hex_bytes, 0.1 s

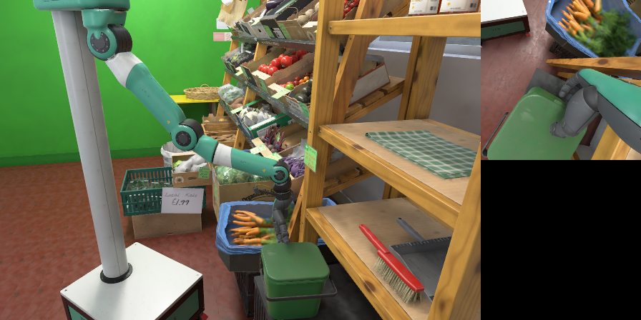R 171 739 1007, 17 70 -70, 4 70 71, 72, tips 21 12 153, 30 104 155, 6 104 155. Camera 1450, 0 38 93, 100 0 0

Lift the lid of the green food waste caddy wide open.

8007ED853800800800653800800800800800800800800800
